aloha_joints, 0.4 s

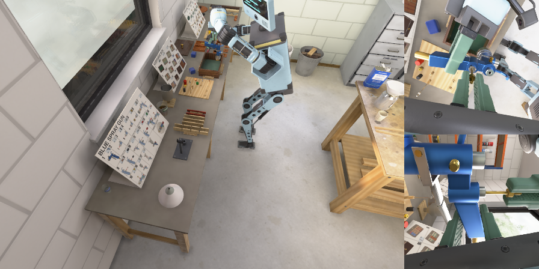R joints 72 44 -52 107 140 -37 6, 491 -47 1097, 8 100 6, -25 -3 97, 28. L joints 144 1 -97 78 120 -92 -5, 450 -56 1152, 1 3 -100, -98 -17 -2, 10. Torso joints 438. Base. Camera 255 1608 2079, 10 -60 -79, -98 -18 1
[2.506, 0.016, -1.693, 1.354, 2.095, -1.610, -0.087, 0.09, 1.265, 0.770, -0.899, 1.867, 2.450, -0.640, 0.104, 0.26, 0.438, 0.000, 0.000, 0.000]

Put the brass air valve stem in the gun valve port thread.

[2.472, 0.026, -1.708, 1.397, 2.063, -1.572, -0.065, 0.07, 1.267, 0.771, -0.901, 1.869, 2.452, -0.638, 0.111, 0.00, 0.438, 0.000, 0.000, 0.000]
